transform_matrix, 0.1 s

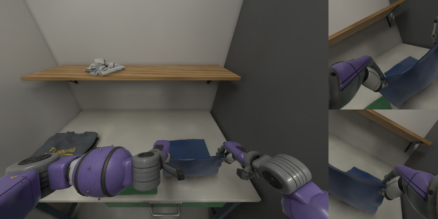R 367 -248 1006, 19 14 -97, 98 0 19, 0, tips 16 45 123, 24 56 126, 4 52 124, -12 49 122. L 368 -15 1011, 18 -17 -97, -98 10 -20, 0, tips 15 -41 124, 16 -56 125, 4 -53 124, -12 -49 122. Base. Head 0 34. Camera 93 0 1452, 83 0 -56, 0 -100 0
right matrix: -0.024 0.981 0.192 0.367 0.990 -0.004 0.144 -0.248 0.142 0.194 -0.971 1.006; gripper: 0.000; thumb: 0.016 0.045 0.123; index: 0.024 0.056 0.126; middle: 0.004 0.052 0.124; ring: -0.012 0.049 0.122
left matrix: -0.130 -0.975 0.178 0.368 -0.980 0.100 -0.170 -0.015 0.148 -0.197 -0.969 1.011; gripper: 0.000; thumb: 0.015 -0.041 0.124; index: 0.016 -0.056 0.125; middle: 0.004 -0.053 0.124; ring: -0.012 -0.049 0.122
base: 0.000 0.000 0.000
head: -0.001 0.599

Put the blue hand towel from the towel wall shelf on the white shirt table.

right thumb: 0.019 0.069 0.110; index: 0.020 0.037 0.117; middle: 0.005 0.047 0.122; ring: -0.012 0.050 0.122
left thumb: 0.019 -0.069 0.109; index: 0.020 -0.038 0.117; middle: 0.004 -0.047 0.121; ring: -0.013 -0.049 0.122
head: -0.003 0.598
